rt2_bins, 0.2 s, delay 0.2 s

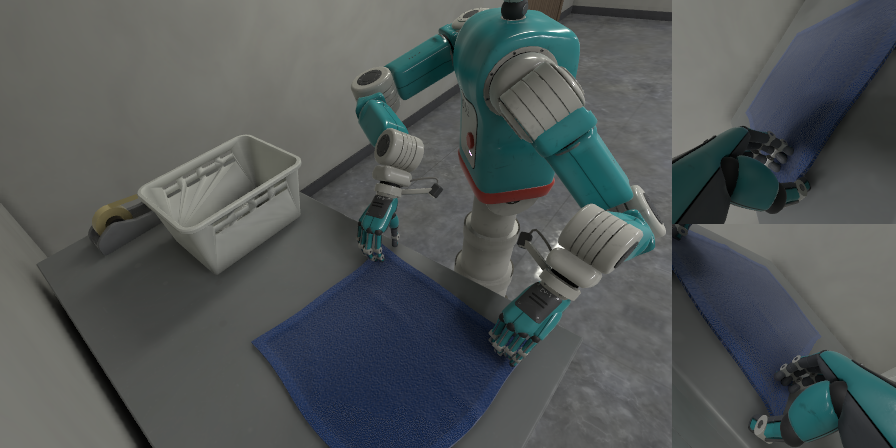R 260 201 12, -6 17 -98, 66 75 9, 34, tips 10 4 82, 14 46 83, 3 49 83, -8 49 80, -19 48 72. L 123 376 11, 8 -2 -100, -86 -51 -6, 23, tips 10 -15 82, 14 -48 83, 3 -48 82, -8 -46 80, -18 -59 72. Camera 301 655 476, 5 -75 -65, -99 3 -11

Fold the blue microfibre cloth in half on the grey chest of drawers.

0 128 128 128 128 128 128 147 128 128 128 128 126 128 128 126 128 128 126 128 129 126 128 128 128 128 128 128 128 214 128 126 128 128 131 127 128 130 128 128 130 128 128 128 128
